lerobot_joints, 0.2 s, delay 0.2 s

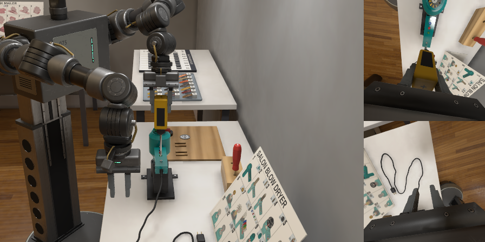R joints 106 21 -131 49 -73 34 -11, 670 -366 251, 0 0 -100, -78 -62 0, 29. L joints 117 -5 -106 73 -67 25 118, 575 -60 362, 13 -19 -97, 82 57 0, 42. Torso joints 780. Base. Camera 1314 -1043 900, -50 75 -43, 82 56 2
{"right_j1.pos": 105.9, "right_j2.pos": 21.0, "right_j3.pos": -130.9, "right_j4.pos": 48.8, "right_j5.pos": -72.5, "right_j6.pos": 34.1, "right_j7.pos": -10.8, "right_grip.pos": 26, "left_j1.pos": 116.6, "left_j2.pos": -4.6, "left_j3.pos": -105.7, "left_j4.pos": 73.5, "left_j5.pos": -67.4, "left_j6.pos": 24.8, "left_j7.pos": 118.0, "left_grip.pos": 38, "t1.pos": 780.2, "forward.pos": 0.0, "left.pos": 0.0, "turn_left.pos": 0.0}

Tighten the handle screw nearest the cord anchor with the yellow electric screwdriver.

{"right_j1.pos": 106.0, "right_j2.pos": 21.2, "right_j3.pos": -130.7, "right_j4.pos": 49.2, "right_j5.pos": -72.6, "right_j6.pos": 33.8, "right_j7.pos": -10.6, "right_grip.pos": 26, "left_j1.pos": 115.0, "left_j2.pos": -4.2, "left_j3.pos": -105.8, "left_j4.pos": 74.4, "left_j5.pos": -66.8, "left_j6.pos": 22.8, "left_j7.pos": 118.4, "left_grip.pos": 29, "t1.pos": 780.3, "forward.pos": 0.0, "left.pos": 0.0, "turn_left.pos": 0.0}
